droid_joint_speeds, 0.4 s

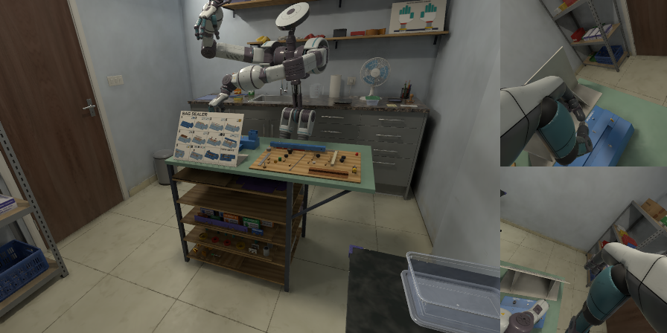R joints 114 47 -57 104 -104 107 -131, 649 -221 1495, 0 0 -100, 100 0 0, 119, tips 21 -14 152, 30 130 154, 6 130 155. L joints 97 13 -100 97 46 -73 83, 678 -187 999, -1 1 -100, -98 19 1, 3, tips 24 -40 134, 27 -70 136, 9 -56 79. Torso joints 543. Base. Camera 1834 1043 1395, -70 -58 -41, -63 78 -4

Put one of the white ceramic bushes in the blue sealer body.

[0.00, -0.01, 0.00, 0.00, 0.00, 0.00, 0.01, 0.00, 0.000, 0.000, 0.000, 0.000, 0.000, 0.000, 0.000, 0.000, 0.000, -0.20, -0.29, -0.10, -0.45, -0.13, 0.22, -0.07, 1.00, 0.000, 0.000, 0.000, 0.000, 0.000, 0.000, 0.000, 0.000, 0.000, 0.000, 0.000, 0.000, 0.000]
